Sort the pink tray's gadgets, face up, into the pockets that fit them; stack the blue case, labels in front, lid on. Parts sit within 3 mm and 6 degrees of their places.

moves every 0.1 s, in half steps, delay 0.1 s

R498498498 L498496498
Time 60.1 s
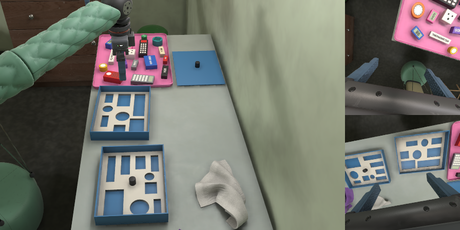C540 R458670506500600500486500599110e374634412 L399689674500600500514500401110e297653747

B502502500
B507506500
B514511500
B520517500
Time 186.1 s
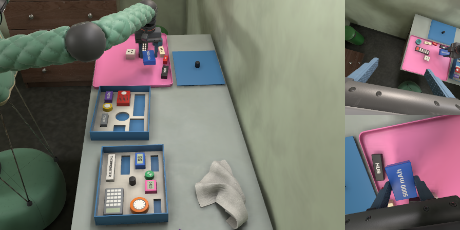C540 R472723608500600501401500486053e431639491 L413626701543590506514500401110e312639774

R489496372498506500500
R489496372e458508404
R489496374500504500500e452510406
R489496372500506500500e448516404
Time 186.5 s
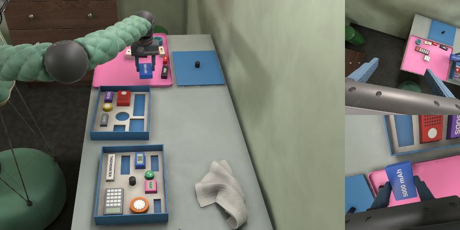C540 R470723581500600500401500489053e421640467 L413626701543590506514500401110e312639774

R491498372e446522408
R491496372500504500500e442522412
R491500372500506500500e438526417
R489498374e437528423
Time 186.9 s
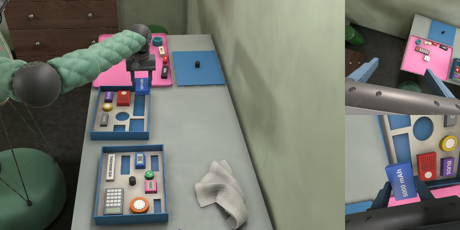C540 R468723553501600501400501493053e407644443 L413626701543590506514500401110e312639774

R491498378498504502500e437530427
R491500388498504502500e443530438
R492504408500504500500e452524452
R493508428
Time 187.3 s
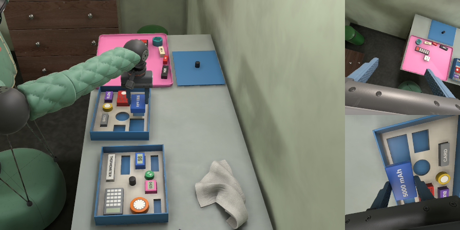C540 R466724526500600501400500496053e391650426 L413626701543590506514500401110e312639774

R496510452498502500500
R497512470
R498506488
hold
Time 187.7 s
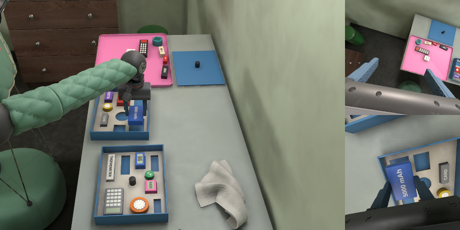C540 R466727515500600500400500497053e384654419 L414626701543590506514500401110e312639774

R498496500
hold
R498496500
hold
R498496502
R498496504
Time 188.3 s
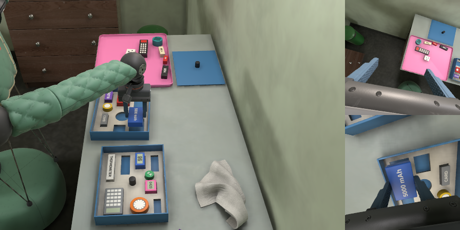C540 R465727514500600500400500498053e384655419 L414626701543590506514500401110e312639774

hold
hold
hold
R498508500
R498520500
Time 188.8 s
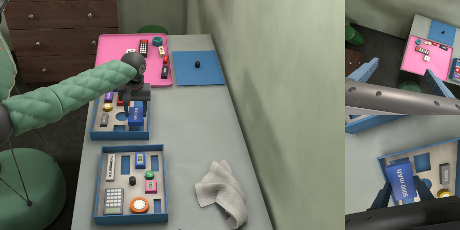C540 R465727515500600500400500497053e384655419 L414626701543590506514500401110e312639774

R498526500
R498526498
R498522498
R498518500
